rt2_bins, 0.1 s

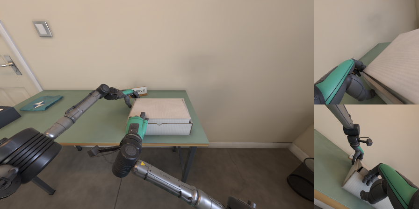R 547 92 71, 61 -3 -80, 80 0 61, 20, tips 13 22 124, 21 57 126, 4 57 125, -13 111 120, -27 69 109. L 780 140 54, 19 -34 -92, -83 45 -34, 53, tips 15 -12 125, 21 -78 125, 4 -81 126, -13 -82 121, -28 -84 109. Base. Head 0 22. Camera 186 0 442, 83 0 -56, 0 -100 0

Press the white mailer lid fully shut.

0 128 128 125 128 128 128 200 128 128 128 128 128 128 128 128 128 128 128 128 128 128 128 128 128 128 128 128 128 118 128 128 128 128 128 128 128 128 128 128 128 128 128 128 128 128 128 128 128 128
